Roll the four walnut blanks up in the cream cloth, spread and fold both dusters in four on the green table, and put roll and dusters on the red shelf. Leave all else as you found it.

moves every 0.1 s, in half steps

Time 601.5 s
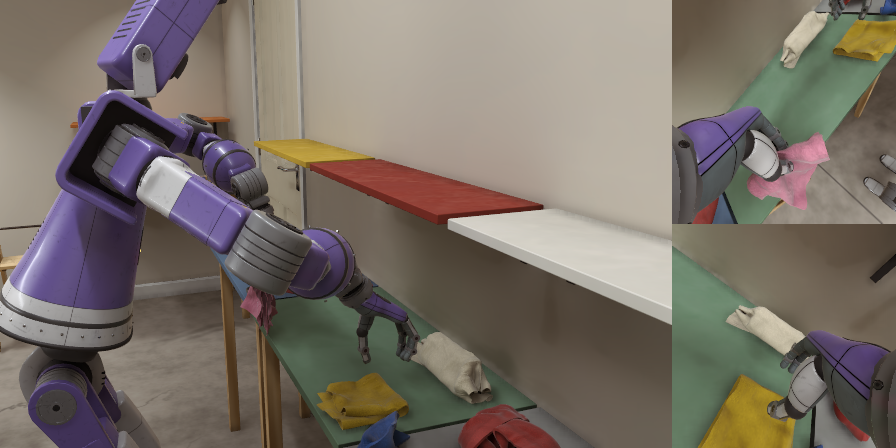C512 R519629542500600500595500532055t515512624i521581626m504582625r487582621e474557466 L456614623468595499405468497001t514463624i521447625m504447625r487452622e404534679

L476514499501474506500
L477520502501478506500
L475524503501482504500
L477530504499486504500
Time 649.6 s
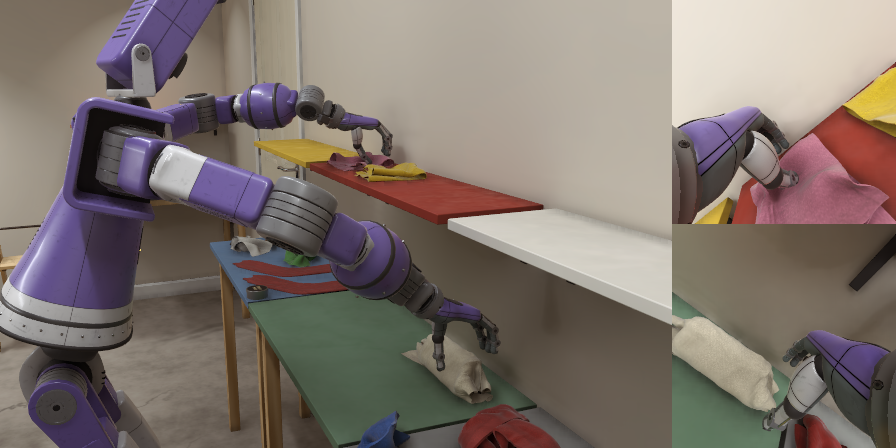C512 R556628538520598506590479537085t515497624i521596625m504597625r487597622e484547476 L525549675537592513410539482038t515480625i521428625m504428625r487427621e411520676

L502498502t500506500
L502492502498498500500
L502484500t500504500
L502476500500500500500t500501500
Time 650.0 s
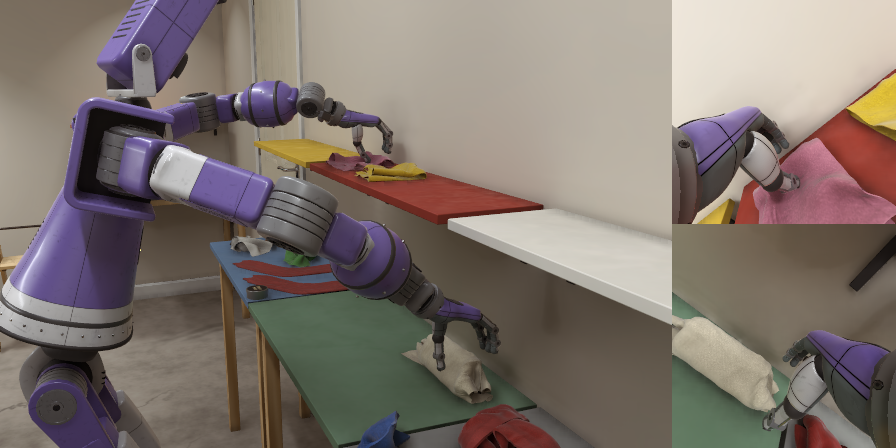C512 R556628538520598506590479537085t515497624i521596625m504597625r487597622e484547475 L525547676537592513410539480043t515485625i521428625m504428625r487427621e411520676

L500470500t500495500
L496468499t500494499
L493466497
L489468496
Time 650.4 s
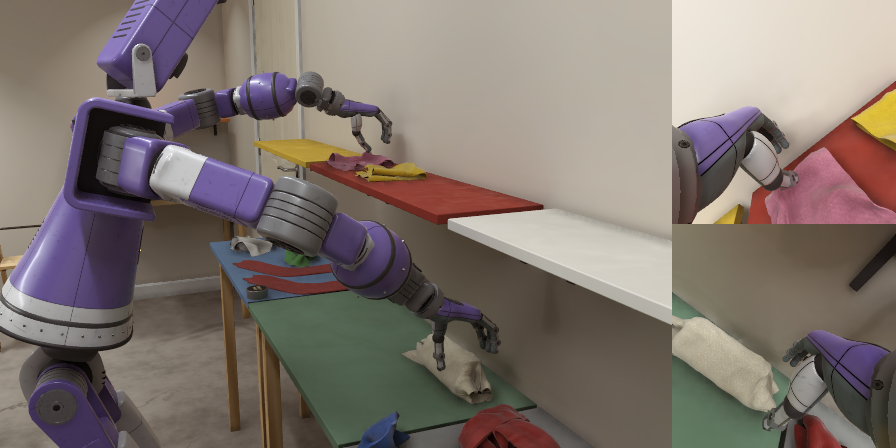C512 R556628538520598506590479537085t515497624i521596625m504597625r487597622e484547475 L525540675537592513410539481037t515479624i521428625m504428625r487427621e411517676

L487470493t500499500
L483474493
L477476492
L474480489
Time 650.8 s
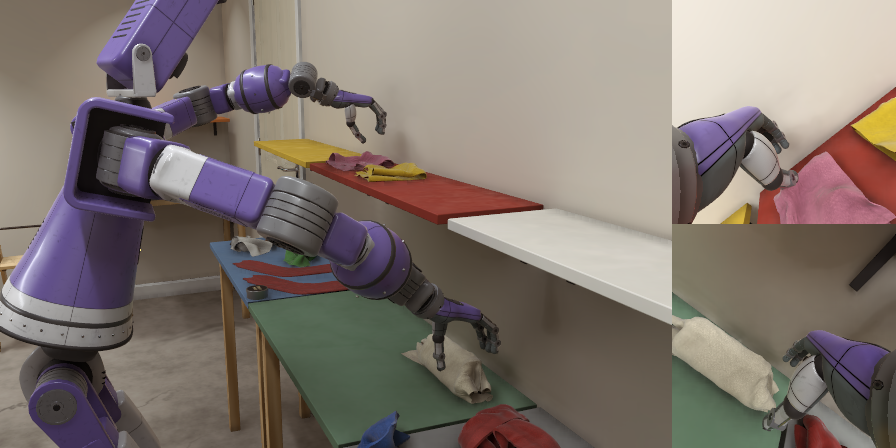C512 R556628538520598507590479537085t515497624i521596625m504597625r487597622e484547475 L520535674537592513410539481036t515479624i521428625m504428625r487427621e409516676

L474484489
L478486490
L483490493e483492503
L491496496
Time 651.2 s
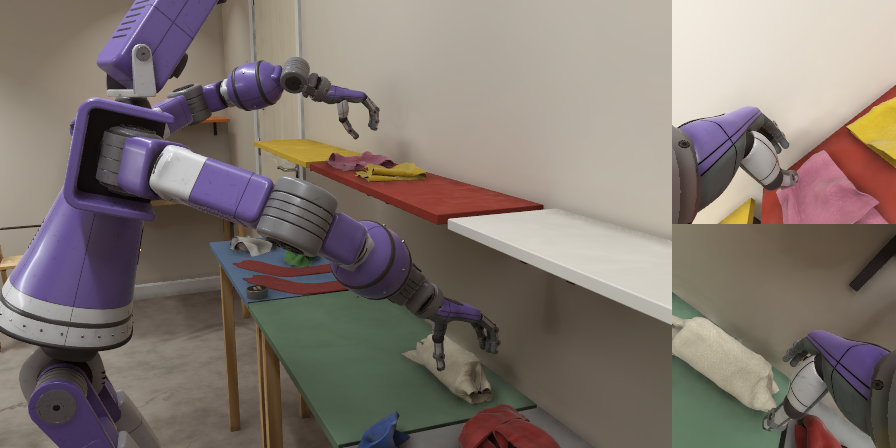C512 R556628538520598507590479537085t515497624i521596625m504597625r487597622e484547475 L516532672537592513410539481036t515479624i521428625m504428625r487427621e405515677

hold
hold
hold
L485502493t500503500i500497500m500497500r500497500
L466502485500502502500t500508500i500491500m500491500r500492500
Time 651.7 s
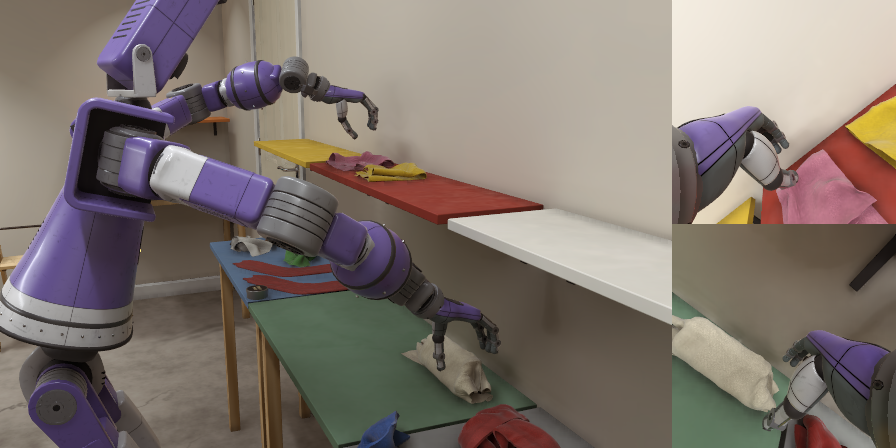C512 R556628538520598506590479537085t515497624i521596625m504597625r487597622e484547475 L515532671537592513410539481037t515479624i521427625m504427625r487426621e403515678

L445502477499502504500t500514500i500487500m500486500r500487500
L430504471499502506500t500517500i500484500m500484500r500485500
L425506467499502506500t500518500i500484500m500483500r500483500
L425506467499502508500t500515500i500484500m500483500r500485500
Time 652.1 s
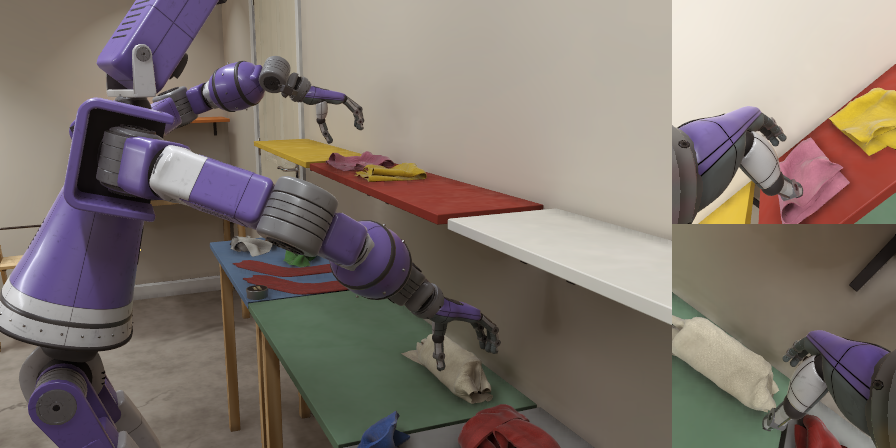C512 R556628538520598507590479537085t515497624i521596625m504597625r487597622e484547475 L501533665535593512409536482074t515498625i521409626m504408626r487409622e394517680

L425512464498502510500t500512499i500491500
L430516462498504510500i500495499r500493500
L434520461496504511500i500498499
L438526460495502513500
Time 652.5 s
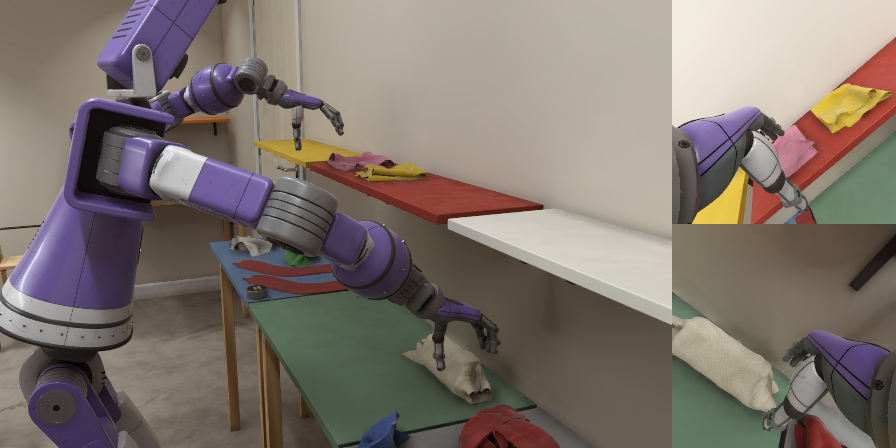C512 R556628538520598507590479537085t515497624i521596625m504597625r487597622e484547475 L486536657529595510406530484096t515509624i521398625m504397626r487397622e384520680

L443532455495502515500
L450540454495502515500e486500501
L460546452495502515500e494498501
L474548454495502513500e506498501
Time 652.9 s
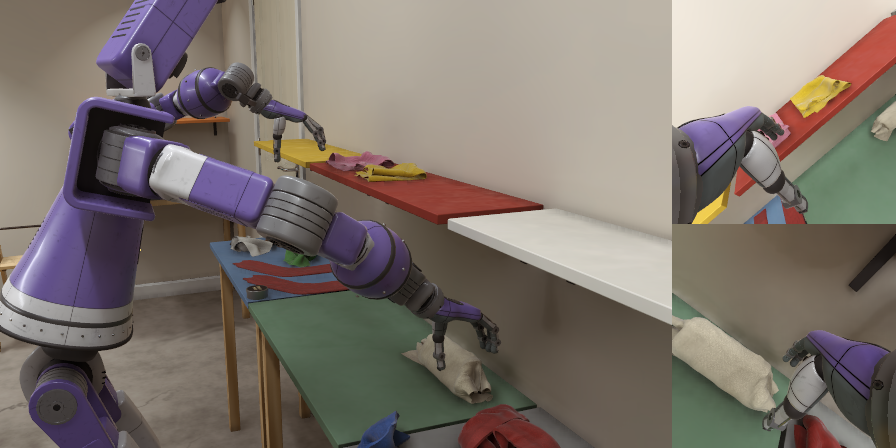C512 R556628538520598507590479537085t515497624i521596625m504597625r487597622e484547476 L475544648519598507403520484096t515509624i521397625m504397626r487396622e381521680

L487558453495502513500e520498502
L499560453496502511500
L507564450496502509500
L512566449498502510500
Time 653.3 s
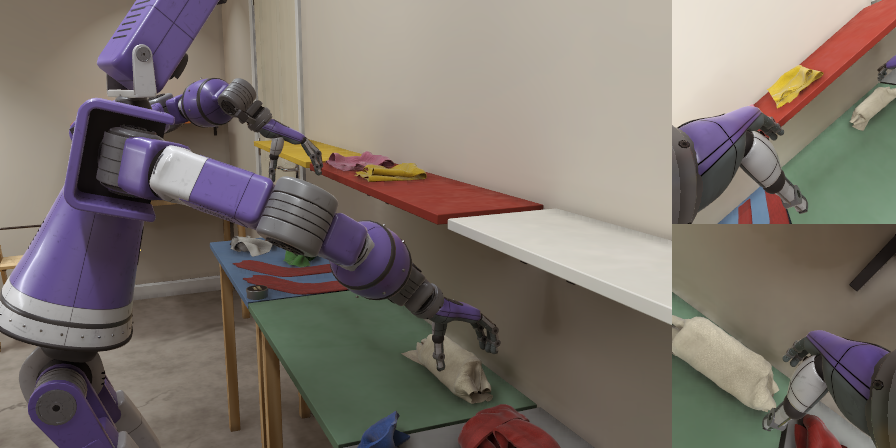C512 R556628538520598506590479537085t515497624i521596625m504597625r487597622e484547475 L473555639512599504402512484096t515509624i521397625m504397626r487396622e386521681

L516568450499500508500
L517566454497500506500
L517566454497502506500
L519566453e565508488
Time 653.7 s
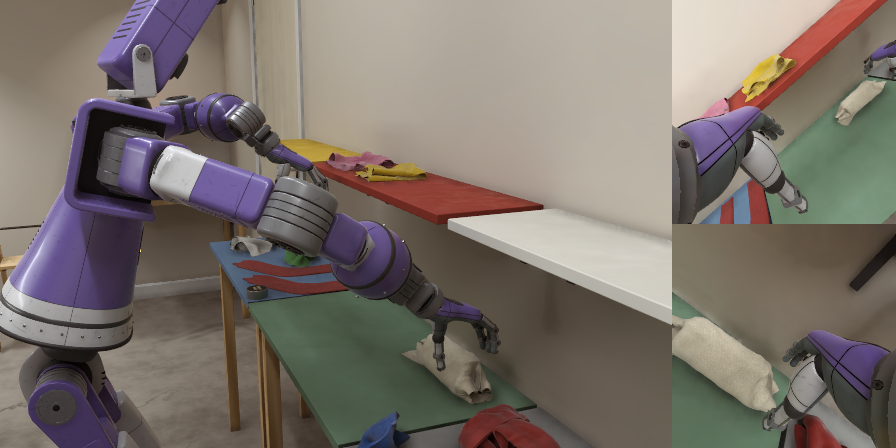C512 R556628538520598506590479537085t515497624i521596625m504597625r487597622e484547475 L477571627506600502401506485096t515509624i521397625m504397626r487396622e399522679

L521568453500502502500e568510484
L523566453500502502500
L525566454
L527564454
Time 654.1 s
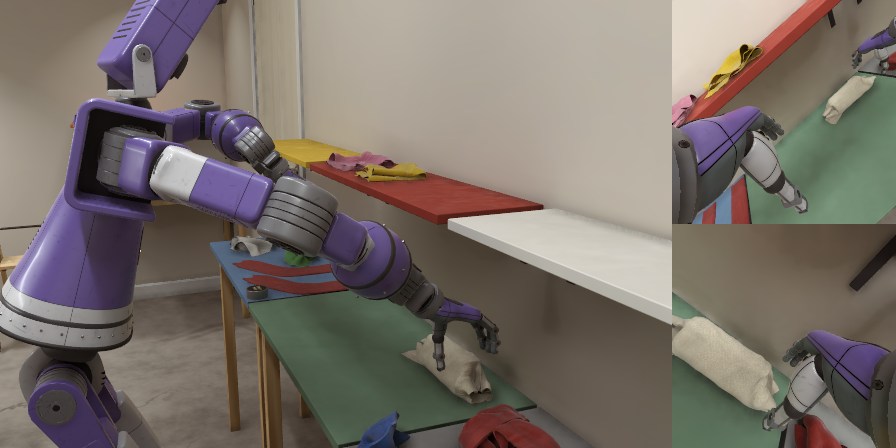C512 R556628538520598506590479537085t515497624i521596625m504597625r487597622e484547475 L481584618504600502401504486096t515509624i521397625m504397626r487396622e414525676

L531564457
L534562458
L540558461500500498500e560532464
L544556461501498496500e556532464
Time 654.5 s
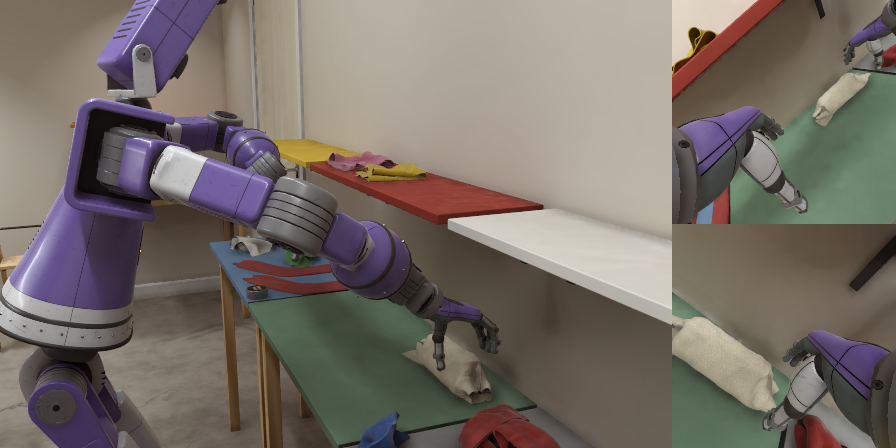C512 R556628538520598506590479537085t515497624i521596625m504597625r487597622e484547475 L489599608504600502401504486096t515509624i521397625m504397626r487396622e428533669

L548556462501498494500e554534459
L551554465
L555552466501498494500
L557550468
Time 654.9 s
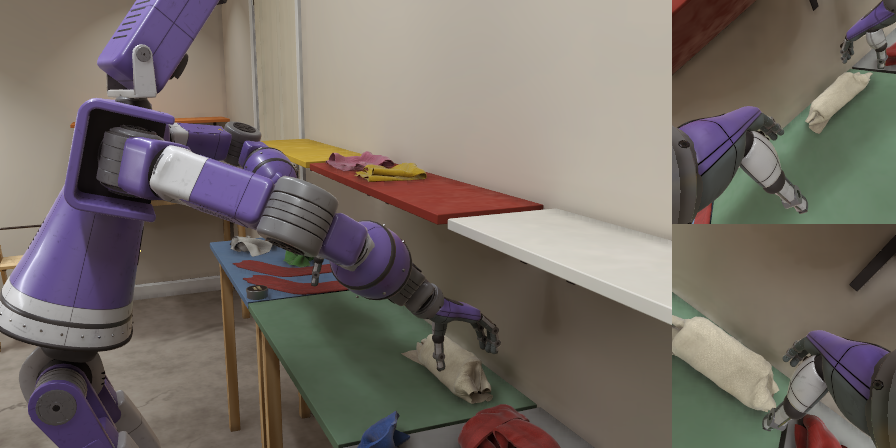C512 R556628538520598506590479537085t515497624i521596625m504597625r487597622e484547475 L500610601507600503401507485096t515509624i521397625m504397626r487396622e439540660

L559548468501498494500
L562542471501498494500e538528450
L566536476501496494500e534524449
L569534478501496494500e532524447
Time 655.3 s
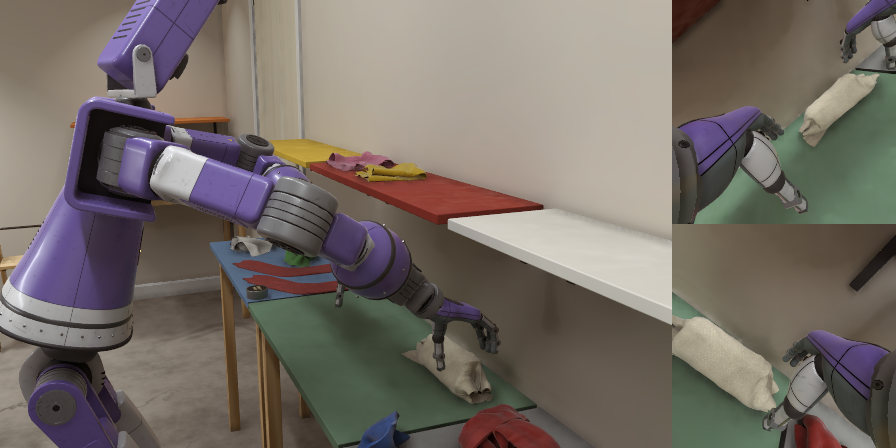C512 R556628538520598506590479537085t515497624i521596625m504597625r487597622e484547475 L514620595510599504402511483096t515509624i521397625m504397626r487396622e447547649

L573530481501496496500e529524444
L576526484501496496500e527522444
L578522484499496494500e526520440
L574524485e524522437
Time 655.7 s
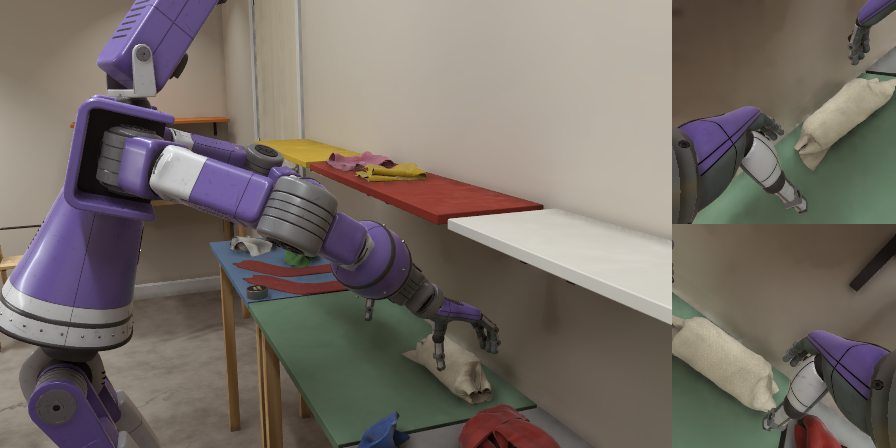C512 R556628538520598506590479537085t515497624i521596625m504597625r487597622e484547475 L530626591513599505403513480096t515509624i521397625m504397626r487396622e453552636

L563518488501498496500e519518444
L546514492501498496500e514514456
L525506497501498496500
hold
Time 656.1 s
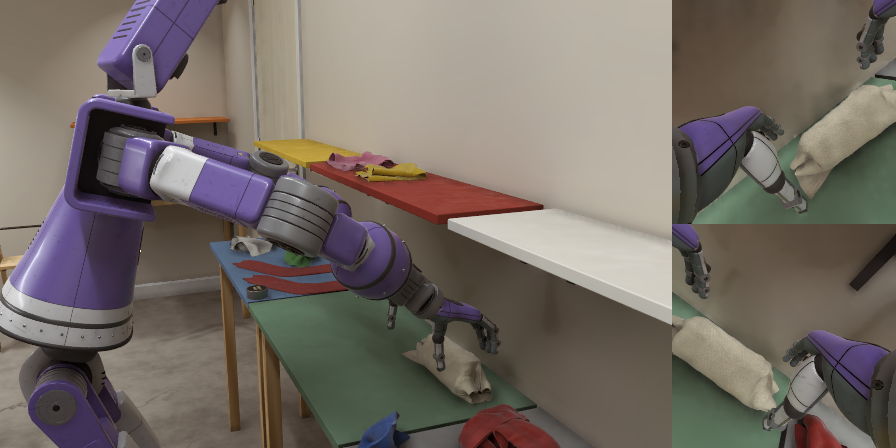C512 R556628538520598506590479537085t515497624i521596625m504597625r487597622e484547475 L540629589515599505404516479096t515509624i521397625m504397626r487396622e457554627

hold
hold
R504508501499500504500t500498500i500503500m500503500r500503500 L502508500500500502500t500498501i500501501m500502500r500502500
R508514501499500506500t500496500i500505500m500505500r500505500 L506514499499500504500
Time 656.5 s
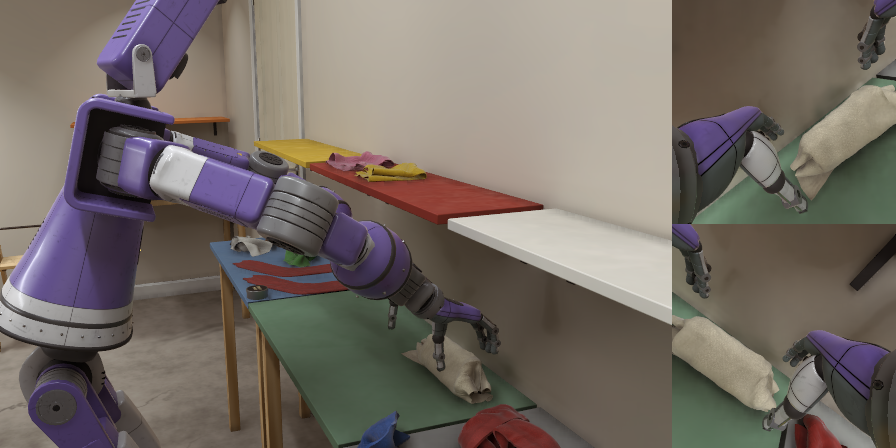C512 R556629538519598506591480537086t515496624i521597625m504597625r487598622e484547476 L540629589515599505404515478096t515509624i521397625m504397626r487397622e457555627

R513522505497500507500 L510522500497498506500
R516528503496500511500 L512528500497498506500
R515530505496500511500 L512532500497498507500i500501500
R515528505496500511500 L512528500499498506500
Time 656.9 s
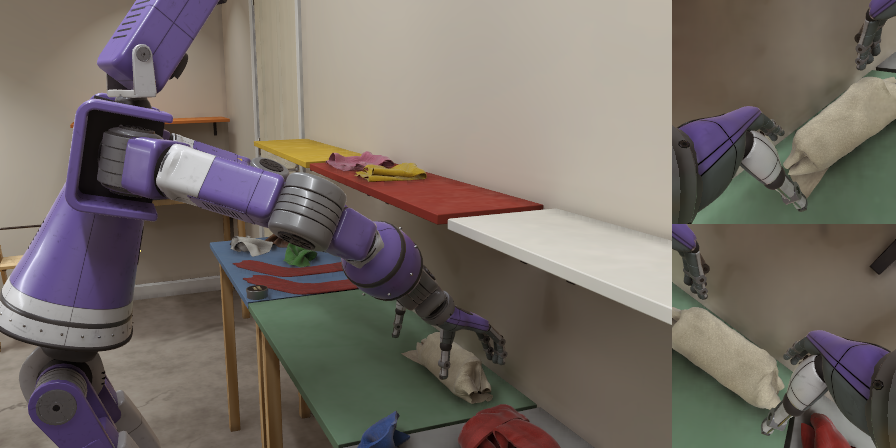C512 R559634539512599504592488538094t515493624i521601625m504601625r487602622e487547483 L542635589510599503403510477094t515507624i521399626m504399626r487398622e457558621

R511528504496500509500 L510524500499500506500
R510526502497500507500 L508526500
R506526501 L506524501497500504500
R506522501499500504500 L502522498e494522478
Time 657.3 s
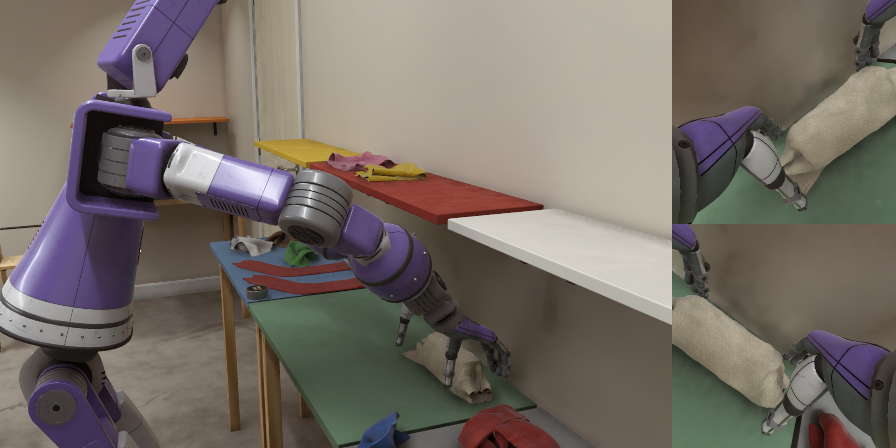C512 R561639539506600502592494538094t515493624i521601625m504601625r487602622e490548491 L544640589507600503403507477093t515507625i521399625m504399626r487398622e457561615

R502522500499500504500 L502520500500498502500e494522480
R502520502 L502522500e494520477
R500524500500500502500e498520512 L502520500500500502500e495518475
R504520499500500502500e497520514 L502520500e495516473
